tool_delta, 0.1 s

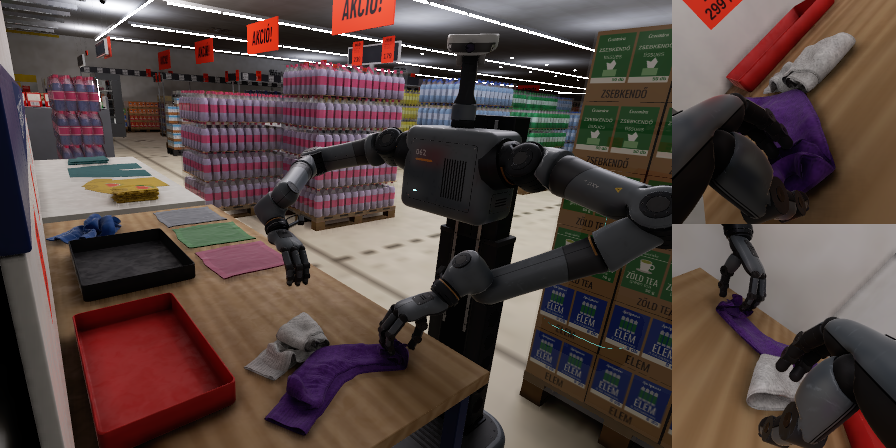R -84 435 933, 16 94 -30, 44 -34 -83, 50, tips 17 13 123, 27 80 125, 6 80 125, -16 80 121. L 162 498 755, -18 98 -5, 95 19 25, 47, tips 17 -15 124, 26 -78 125, 6 -79 125, -15 -78 121. Base. Camera 537, 1 29 96, 100 -4 0

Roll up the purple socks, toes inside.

R500500500500500500501t500500500i500500500m500500500r500500500 L500501508500500500500t500500499i500500500m500500500r500500500
